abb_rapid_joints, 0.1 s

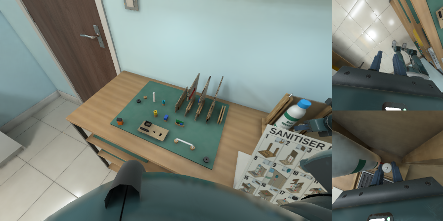R joints 50 88 -96 62 142 -28 129, 350 -697 91, 46 -5 -89, -10 -99 1, 22. L joints 144 82 -117 125 111 -108 44, 308 350 415, 0 0 -100, 0 -100 0, 31. Torso joints 489. Base. Head -12 48. Camera 106 -16 635, 65 -14 -74, -21 -98 0
T_ROB_R: MoveAbsJ [49.7,88.1,-95.6,62.5,142.0,-27.7,129.1], vmax, fine, tool0;
T_ROB_R: g_MoveTo 22.4;
T_ROB_L: MoveAbsJ [143.8,82.5,-116.9,125.1,110.9,-107.9,44.3], vmax, fine, tool0;
T_ROB_L: g_MoveTo 30.6;
Set_torso [488.6];
Set_base [0.0,0.0,0.0];
Set_head [-11.9,48.1];

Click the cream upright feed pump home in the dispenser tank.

T_ROB_R: MoveAbsJ [49.5,87.9,-95.6,62.3,142.4,-27.6,128.8], vmax, fine, tool0;
T_ROB_R: g_MoveTo 0.0;
Set_base [0.0,0.2,0.0];
